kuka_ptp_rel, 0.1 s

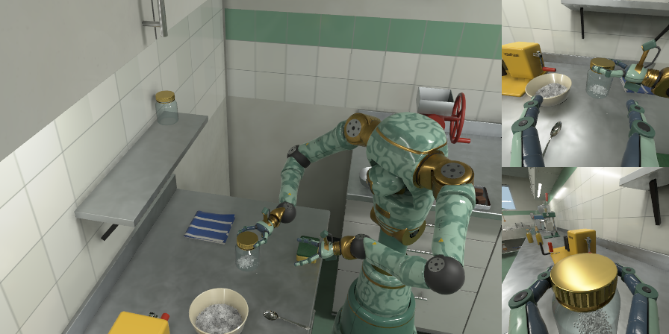R joints 27 50 -57 108 -55 -35 -165, 468 -143 182, 97 26 0, 26 -97 0, 55, tips 0 -35 96, 0 31 96. L joints 74 42 -112 126 -29 -49 -168, 380 -11 198, 74 -63 -24, -65 -76 0, 83, tips 0 49 97, 0 -49 96. Torso joints 492. Camera 991 763 1118, -43 -72 -55, -86 52 -1

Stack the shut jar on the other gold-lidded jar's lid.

R: PTP_REL {A1 -0.15, A2 -0.20, A3 0.08, A4 -0.26, A5 -0.15, A6 0.14, A7 0.06}
R: GRIP(40.2)
L: PTP_REL {A1 -0.52, A2 -0.14, A3 0.29, A4 -0.28, A5 -0.07, A6 0.11, A7 -0.14}
SET_torso({t1 8.6})
